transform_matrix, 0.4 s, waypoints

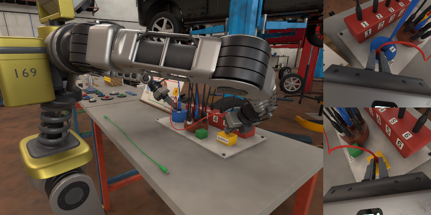R 506 -317 66, 36 62 -70, 87 -49 1, 10. L 561 35 82, 38 -62 -69, -86 -52 -1, 10. Base. Camera -126 -638 355, 64 72 -28, 75 -67 -1
right matrix: 0.332 0.874 0.356 0.506 0.612 -0.486 0.624 -0.317 0.718 0.010 -0.696 0.066; gripper: 0.010
left matrix: 0.352 -0.855 0.380 0.561 -0.590 -0.518 -0.619 0.035 0.726 -0.006 -0.687 0.082; gripper: 0.010
base: 0.000 0.000 0.000

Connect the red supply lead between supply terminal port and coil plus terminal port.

right matrix: 0.340 0.877 0.340 0.506 0.626 -0.481 0.615 -0.316 0.702 0.004 -0.712 0.065; gripper: 0.000
left matrix: 0.366 -0.855 0.367 0.562 -0.604 -0.518 -0.605 0.034 0.708 0.000 -0.706 0.081; gripper: 0.000
